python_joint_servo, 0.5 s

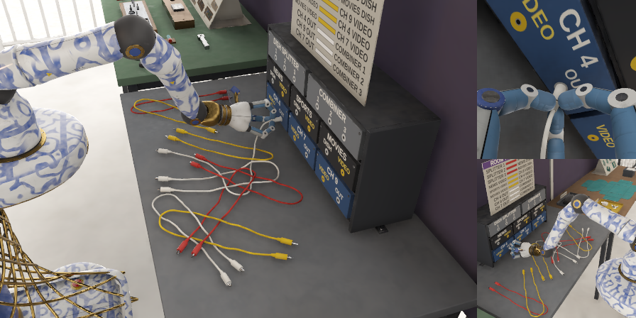R joints 12 70 23 94 3 -55 37, 764 45 869, 96 0 -28, 14 -86 48, 6, tips 0 -10 131, 9 5 132, -11 6 132. Torso joints 572. Base. Camera 318 -1067 1628, 23 76 -60, 96 -29 -1
arm.servo_j([0.206, 1.222, 0.394, 1.633, 0.055, -0.965, 0.641])
arm.gripper.move(0.006)
arm.move_thumb(0.000, -0.010, 0.131)
arm.move_index(0.009, 0.005, 0.132)
arm.move_middle(-0.011, 0.006, 0.132)
torso.move(0.572)
base.move(0.000, 0.000, 0.000)

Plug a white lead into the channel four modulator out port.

arm.servo_j([0.203, 1.232, 0.392, 1.613, 0.053, -0.959, 0.642])
arm.gripper.move(0.000)
arm.move_thumb(0.000, -0.006, 0.130)
arm.move_index(0.004, 0.002, 0.129)
arm.move_middle(-0.005, 0.003, 0.129)
